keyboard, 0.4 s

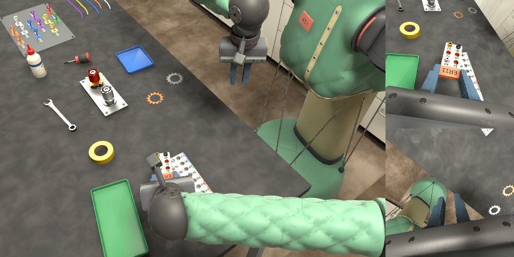R 123 631 681, 0 100 -1, -100 0 0, 20. L -63 714 430, -14 64 75, 98 -1 19, 39. Camera 1672, 0 78 63, 100 0 0

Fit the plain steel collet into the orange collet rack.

L> a66 f5 s59 q6 x38
